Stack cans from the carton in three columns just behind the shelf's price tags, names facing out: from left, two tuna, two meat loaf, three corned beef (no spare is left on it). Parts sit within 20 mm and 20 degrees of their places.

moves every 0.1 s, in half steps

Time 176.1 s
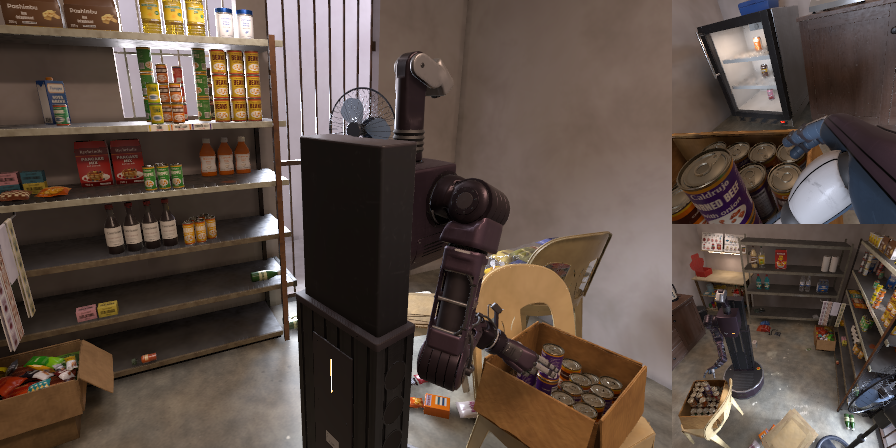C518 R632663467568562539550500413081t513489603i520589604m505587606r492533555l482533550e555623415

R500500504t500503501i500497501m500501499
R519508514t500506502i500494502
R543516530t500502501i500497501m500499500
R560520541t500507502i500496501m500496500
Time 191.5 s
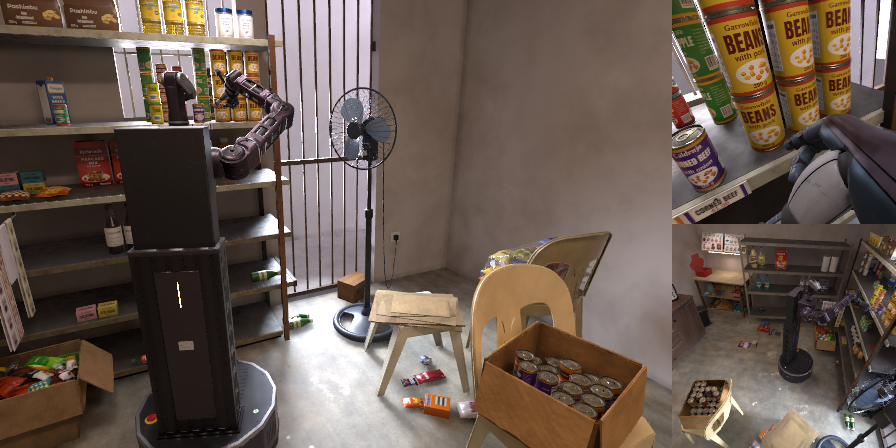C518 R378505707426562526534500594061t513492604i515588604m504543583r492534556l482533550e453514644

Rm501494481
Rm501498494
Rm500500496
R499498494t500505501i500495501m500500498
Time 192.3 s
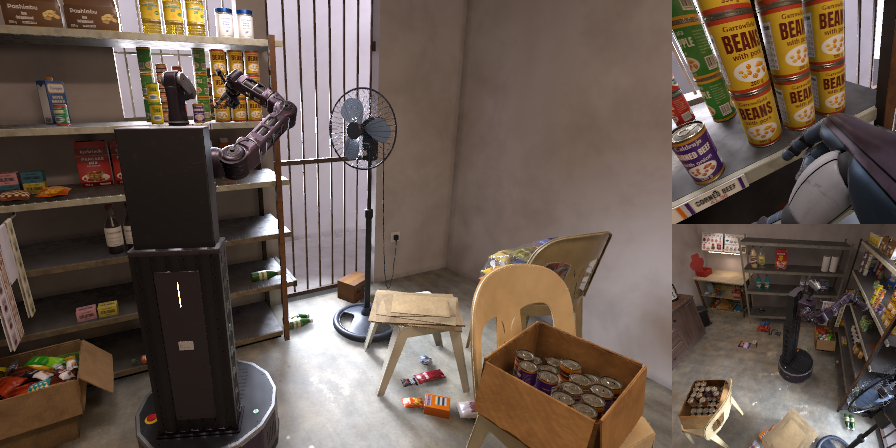C518 R380505703426562527534500594042t513502605i513576606m505537562r492534555l482533550e456513641

Rt500506500i500496500m500500499l501500500
Rt501518499i501483499m500500498r500500498l501500498
R498498500t500499499i500500499m499500500r500501500l501500500
Rt500504499i500495499r500501500
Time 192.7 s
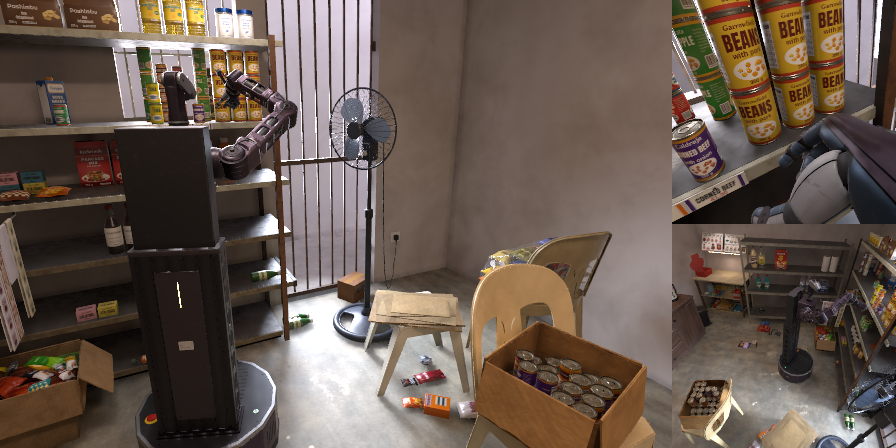C518 R380505703426562526534500594026t514512605i514566606m505537561r492534554l482533549e456513641

Rt499492499i499508499r500500501l500500501 B499496498
Rm500500501 B497491494
B495485490
Rt500497500 B493480486
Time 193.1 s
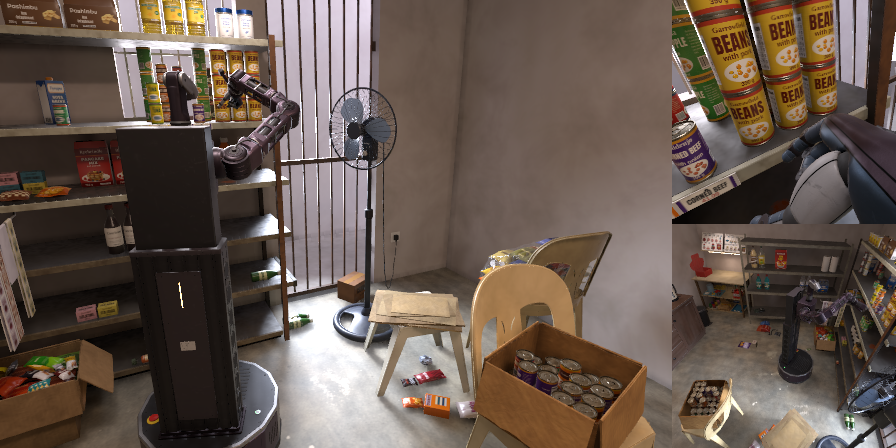C518 R383505702427562527535500594036t513506604i513573605m505537562r492534555l482533550e461513639

Ri500501500 B492475483
B490471480
B488466476
B486460473
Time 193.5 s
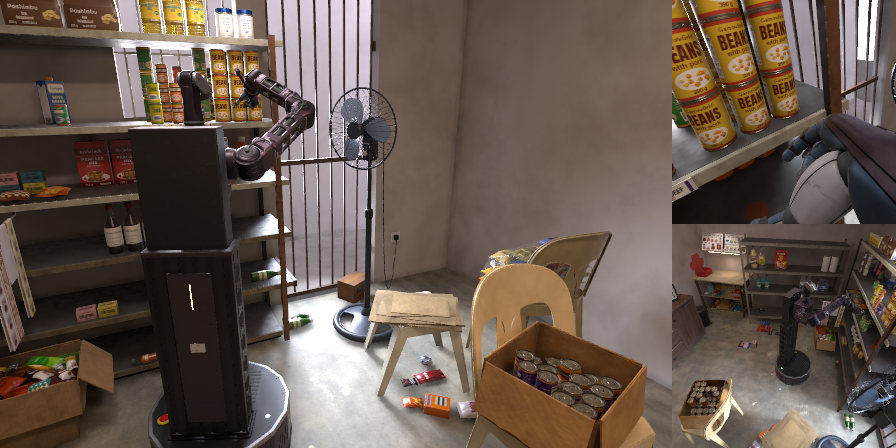C518 R401505699428562531539500592039t513504604i513574605m505537563r492534555l482533550e477513632

R501498494 B485456470
B484453468
B482449465
B480445462
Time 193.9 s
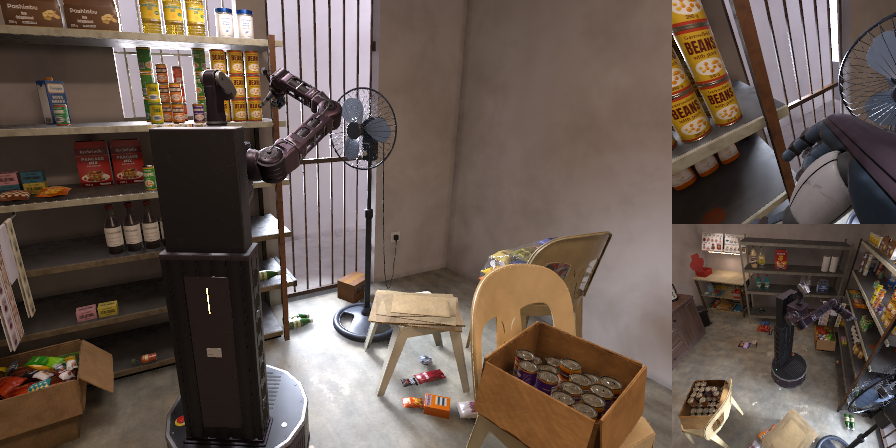C518 R432505692431562537547500588039t513504604i513574605m505537563r492534555l482533550e502513617

B479441459
B478439457
B478437457
B476434455
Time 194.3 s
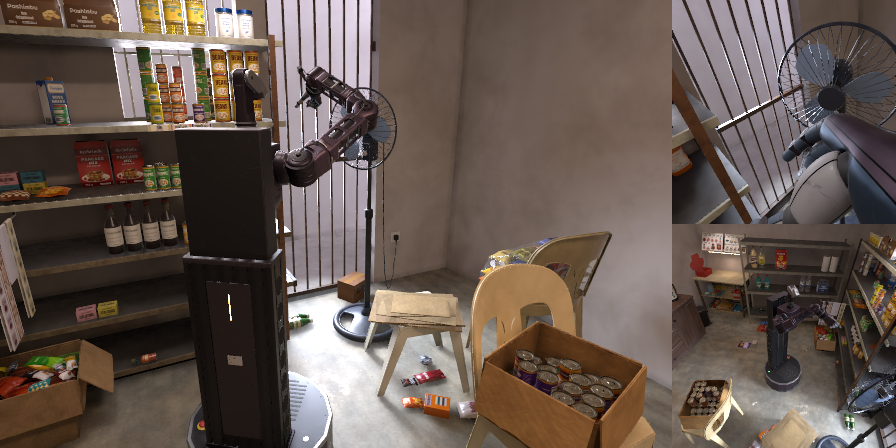C518 R476505675436562546558500581039t513504604i513574605m505537563r492534555l482533550e532513595

B476433454
B475432452
B475430452
B475431452
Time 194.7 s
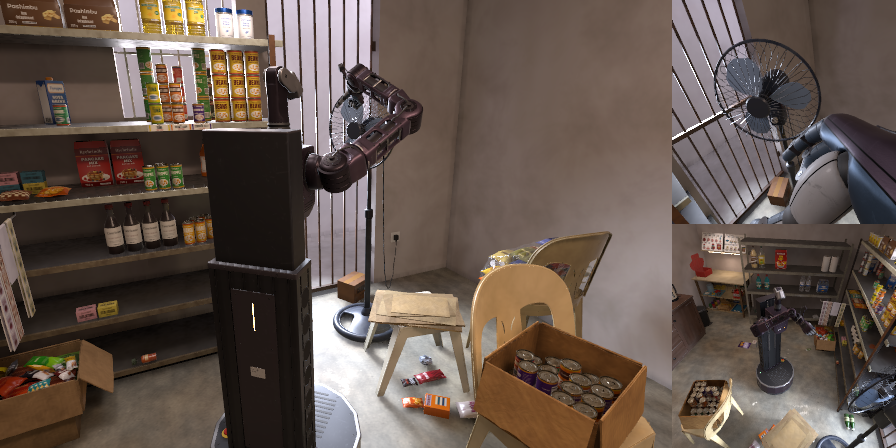C518 R519505653443562554569500573039t513504604i513574605m505537563r492534555l482533550e563513566

B474431452
B475432453
B475431453
B475432453
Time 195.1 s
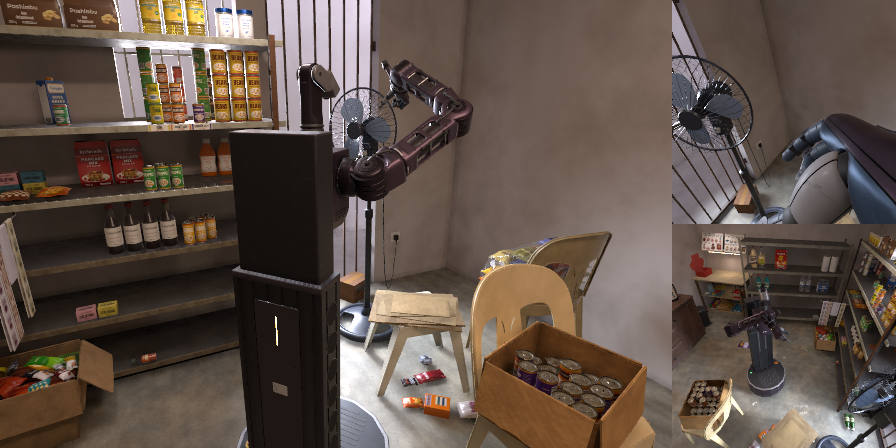C518 R558505625451562561578500563039t513504604i513574605m505537563r492534555l482533550e591513533

B476435454
B477436456
B479439458
B479441460
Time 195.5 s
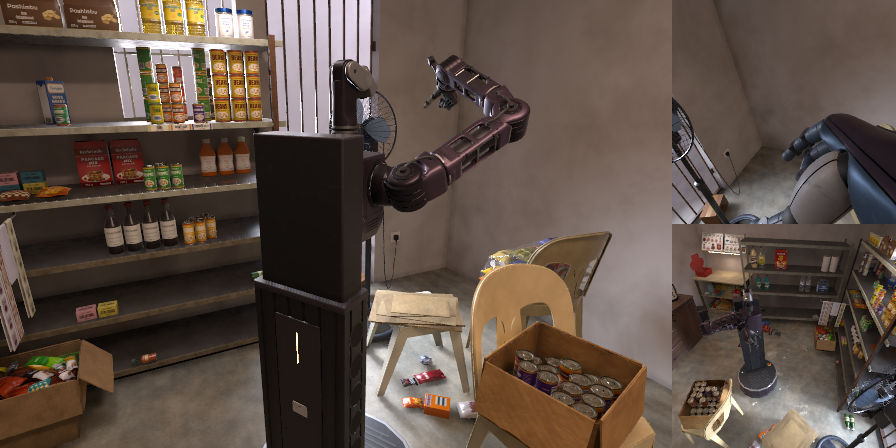C518 R591505594459562567585500552039t513504604i513574605m505537563r492534555l482533550e612513498

B480445462
B482449465
B483452467
B484455469
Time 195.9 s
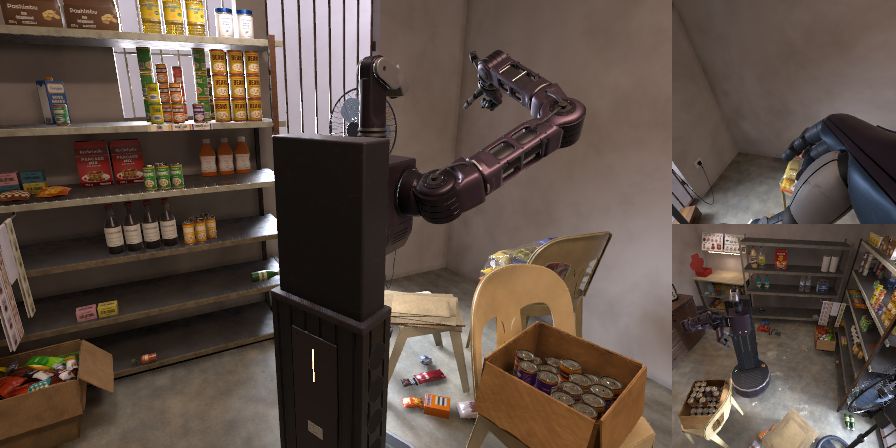C518 R612505568465562570590500544039t513504604i513574605m505537563r492534555l482533550e626513468

B486461473
B488465476
B490469479
B492475483
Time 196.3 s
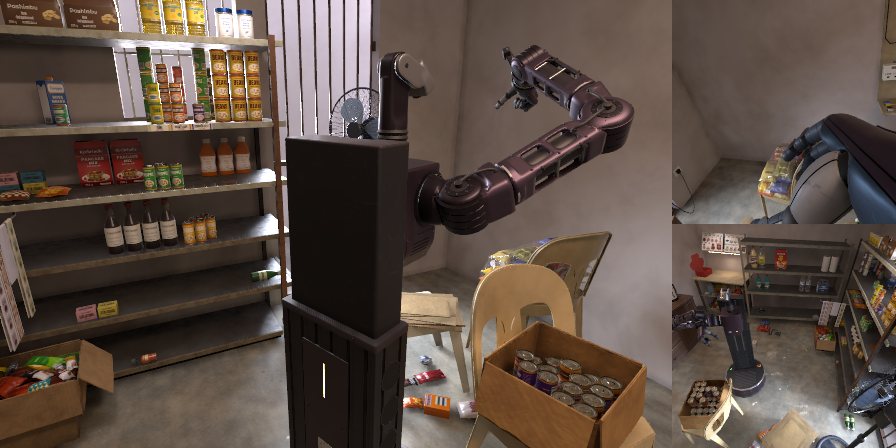C518 R630505544471562573593500537039t513504604i513574605m505537563r492534555l482533550e634513447

B494480486
B495485490
B497490493
B498495497
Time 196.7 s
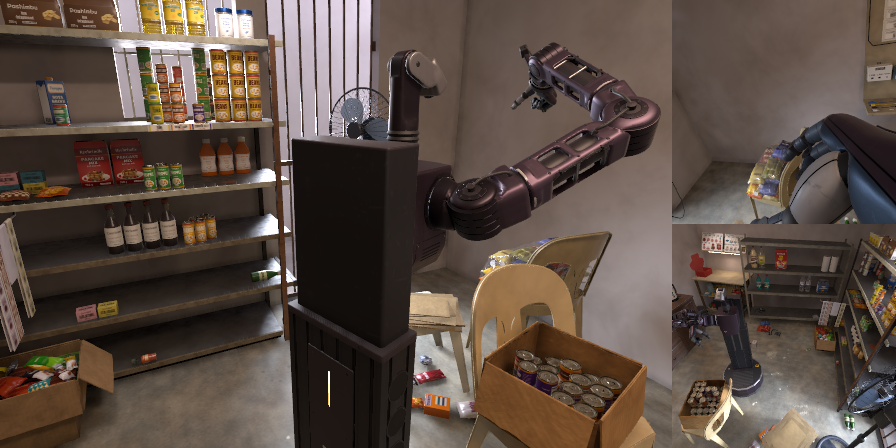C518 R635505535473562574594500534039t513504604i513574605m505537563r492534555l482533550e637513437

hold
hold
hold
hold
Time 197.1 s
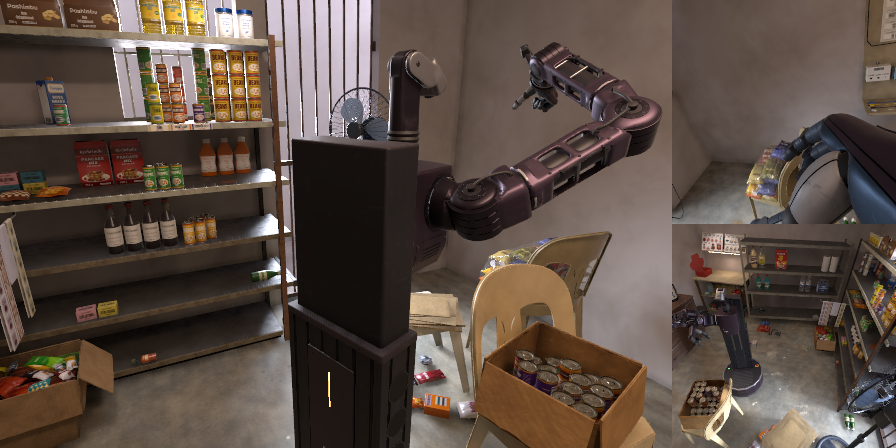C518 R636505535474562574594500534039t513504604i513574605m505537563r492534555l482533550e637513437

hold
hold
hold
hold
R498502502
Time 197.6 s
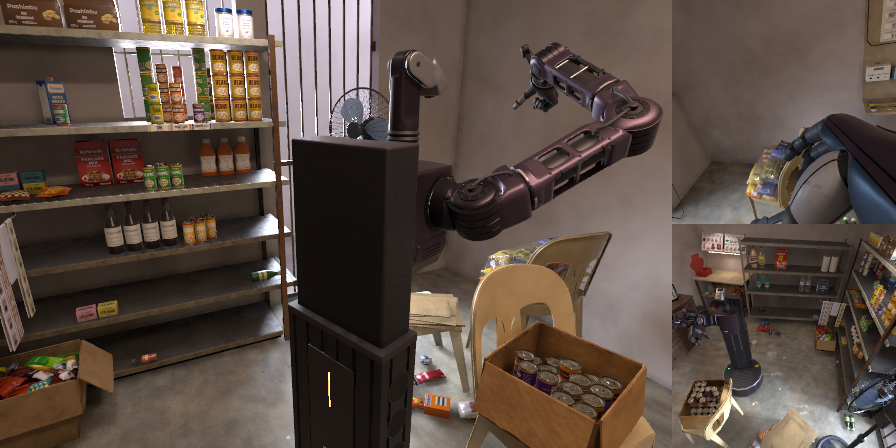C518 R636505534474562574594500534039t513504604i513574605m505537563r492534555l482533550e637513437

R500510504498496498500
R503526508496494498500
R507542513492490497500e513528509
R510558517490486495500e517542515
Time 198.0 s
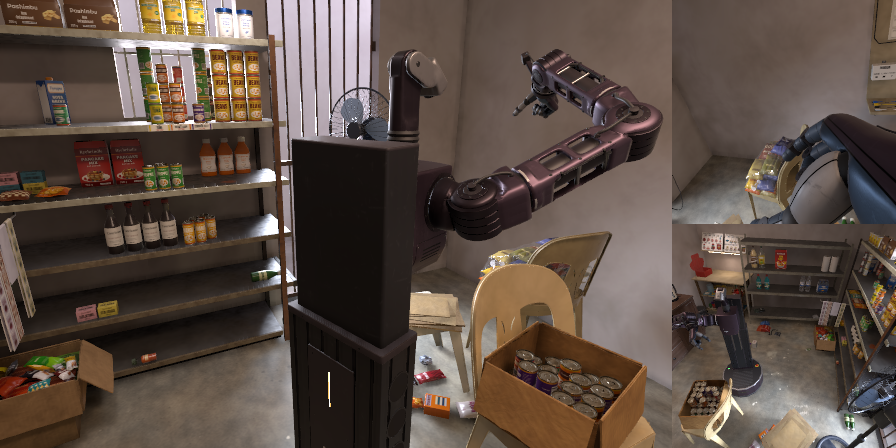C518 R637511536471565570593500538039t513504604i513574605m505537563r492534555l482533550e638515437

R512574521488482495500e521554516
R514592523487478493500e523564516
R516608523487474493500e523572516
R518620519487472493500e523586512
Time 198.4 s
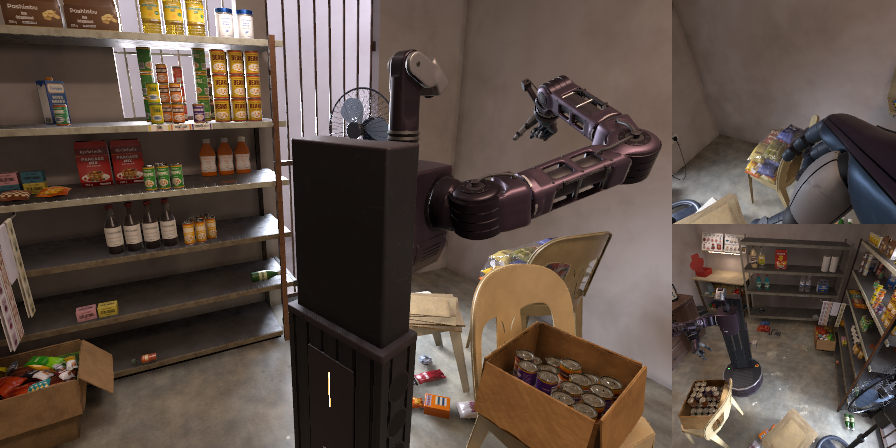C518 R640529540464572560586500551039t513504604i513574605m505537563r492534555l482533550e642527441

R519632514487470493500e521594506
R523646506487468491500e518606498
R526654496489468489500e513610489
R531666483491470489500e508612473
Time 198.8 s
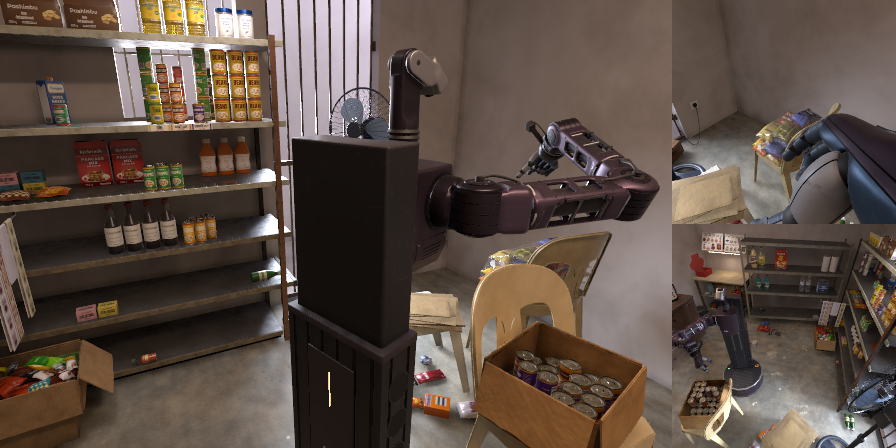C518 R645557540458578545573500568039t513504604i513574605m505537563r492534555l482533550e646546441

R533670469495472488500e501612462
R538674455497474486500e494612450
R539676438496474482500e485608439
R536680425494476478500e478600432
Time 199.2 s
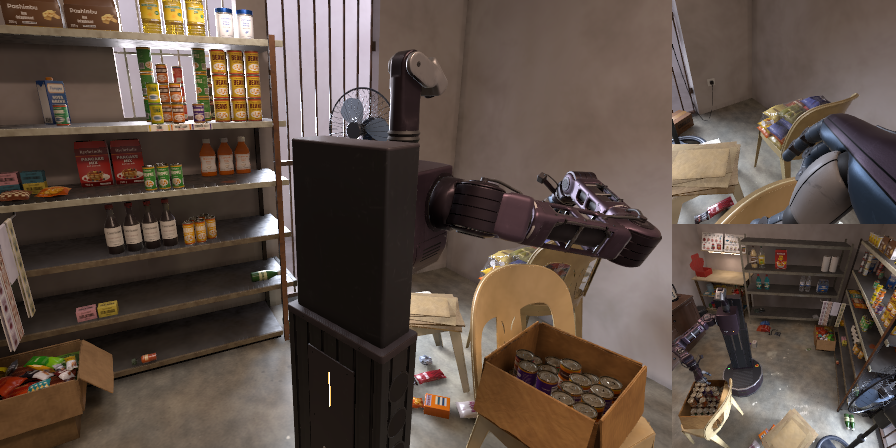C518 R653590530458584536560496580039t513504604i513574605m505537563r492534555l482533550e645566432

R532680411494478476500e471592424
R525676399492480475500e467580421
R521666392492480473500e463566419
R514656384487480471500e461552419
